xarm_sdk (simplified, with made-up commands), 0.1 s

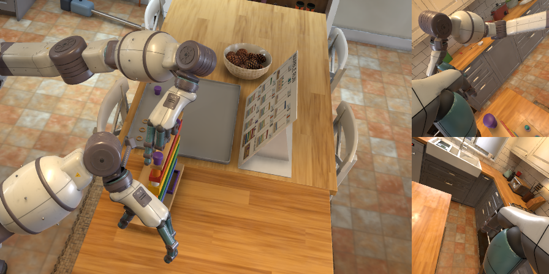R 777 -553 288, 0 0 -100, 87 -50 0, 119, tips 21 -14 152, 30 130 154, 6 130 155. L 782 -274 337, 1 0 -100, 41 91 0, 85, tips 21 14 152, 21 -129 152, 8 -54 94. Base. Camera 816 -1384 1345, 6 75 -65, 99 3 12
right.set_servo_cartesian([776.9, -553.1, 287.9, 180.0, -0.1, 60.2])
right.set_gripper_position(850)
right.move_thumb(21.3, -13.6, 151.9)
right.move_index(29.9, 129.6, 153.6)
right.move_middle(5.8, 130.2, 154.5)
left.set_servo_cartesian([781.9, -274.0, 336.9, 179.9, 0.3, 155.7])
left.set_gripper_position(608)
left.move_thumb(21.2, 13.7, 151.7)
left.move_index(21.3, -129.5, 152.4)
left.move_middle(8.2, -54.2, 94.0)
base.move(0.0, 0.0, 0.0)

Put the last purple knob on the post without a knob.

right.set_servo_cartesian([776.7, -553.4, 287.7, 180.0, -0.2, 60.2])
right.move_thumb(21.2, -13.5, 151.9)
left.set_servo_cartesian([781.9, -273.9, 336.8, 179.9, 0.3, 155.7])
left.set_gripper_position(601)
left.move_thumb(21.2, 12.3, 152.1)
left.move_index(21.2, -128.1, 152.8)
left.move_middle(8.2, -54.1, 94.0)
base.move(0.1, -0.2, 0.0)
